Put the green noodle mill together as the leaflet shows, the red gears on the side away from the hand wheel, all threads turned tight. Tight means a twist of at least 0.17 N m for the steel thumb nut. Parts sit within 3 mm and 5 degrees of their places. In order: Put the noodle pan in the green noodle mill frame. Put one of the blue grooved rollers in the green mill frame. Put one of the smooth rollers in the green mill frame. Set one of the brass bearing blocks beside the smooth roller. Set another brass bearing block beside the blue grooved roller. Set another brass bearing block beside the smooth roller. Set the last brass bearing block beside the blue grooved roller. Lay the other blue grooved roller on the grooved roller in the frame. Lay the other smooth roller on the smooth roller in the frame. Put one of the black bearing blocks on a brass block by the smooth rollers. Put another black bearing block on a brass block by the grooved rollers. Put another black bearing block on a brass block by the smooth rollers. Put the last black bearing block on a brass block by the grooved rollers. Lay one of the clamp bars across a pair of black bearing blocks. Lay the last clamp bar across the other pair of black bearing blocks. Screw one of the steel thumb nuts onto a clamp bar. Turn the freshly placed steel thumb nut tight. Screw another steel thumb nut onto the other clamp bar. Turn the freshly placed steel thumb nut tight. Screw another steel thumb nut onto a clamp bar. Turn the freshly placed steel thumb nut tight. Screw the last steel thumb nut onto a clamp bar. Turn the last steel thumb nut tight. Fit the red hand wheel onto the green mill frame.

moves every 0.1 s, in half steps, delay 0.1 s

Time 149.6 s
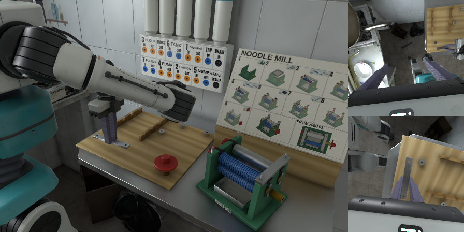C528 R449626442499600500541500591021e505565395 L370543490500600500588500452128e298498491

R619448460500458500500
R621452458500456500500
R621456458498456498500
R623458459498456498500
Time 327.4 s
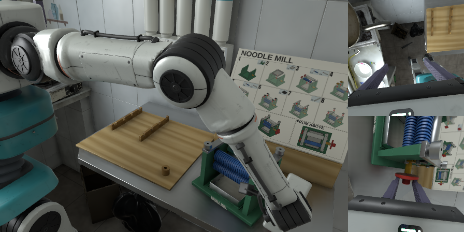C528 R582626374540563566546423545045e509524337 L370543490500600500588500452128e298498491

R485472472500498500503
R478460461
R478444461500500500525
R483426472e485432503
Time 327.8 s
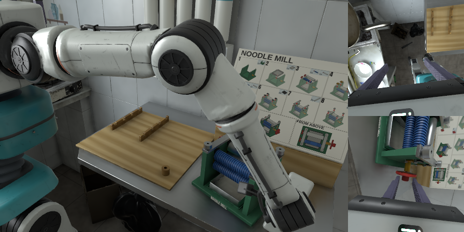C528 R578618367540563567545423545045e507514338 L370543490500600500588500452128e298498491

R491426484500500500535
R495446493
R498472498
hold
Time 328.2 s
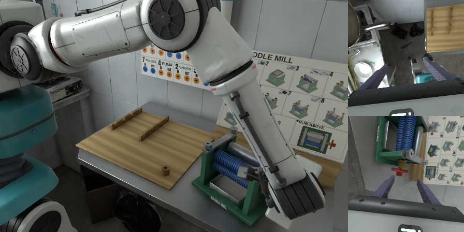C528 R576605364540563567545423545080e505505338 L370543490500600500588500452128e298497491

R500498500
hold
hold
hold
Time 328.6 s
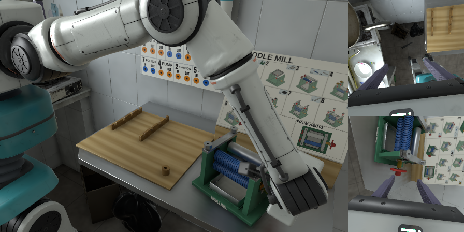C528 R576603364540563567546423545080e505504339 L370543490500600500588500452128e298497491

hold
hold
hold
hold
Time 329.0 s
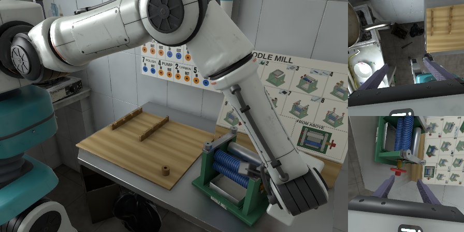C528 R576603364540563567545423545080e505504338 L370543490500600500588500452128e298497491

hold
hold
hold
hold
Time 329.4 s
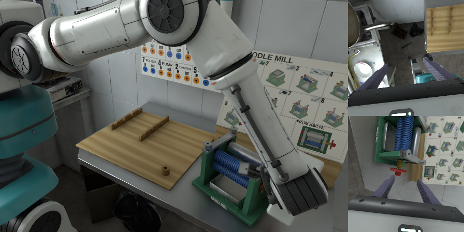C528 R576603364540563567545423545080e505504338 L370543490500600500588500452128e298497491

done
